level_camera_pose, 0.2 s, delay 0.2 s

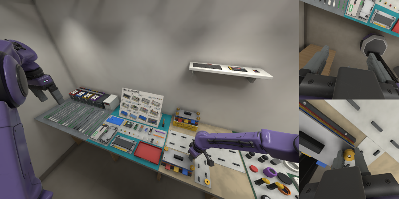R 281 689 290, 0 100 0, 88 0 48, 27. L -479 296 390, 0 100 0, 98 0 -21, 94. Base. Camera 765, 0 60 80, 100 0 0
R570672323500600500588500548027 L380574347500600500598500479094 B500500500

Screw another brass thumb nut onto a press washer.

R570672323500600500581500442017
